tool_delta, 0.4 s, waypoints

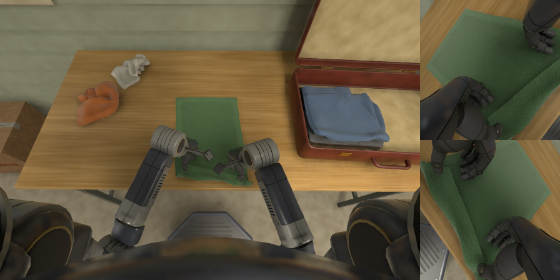R 97 670 212, 12 94 -33, -32 35 88, 40, tips 16 19 125, 21 74 126, 4 74 125, -13 75 122, -28 77 110. L -77 669 249, -11 94 -32, -31 -34 -89, 40, tips 15 -19 124, 21 -74 125, 4 -74 125, -13 -75 122, -27 -77 109. Base. Head 0 63. Camera 1497, 0 89 45, 100 0 0

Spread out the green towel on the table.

R503491503499499500501t500499500i500501500m500500500r500500500l500500500 L504511504500500500501t500500500i500499500m500500500r500500500l500500500 B500500500
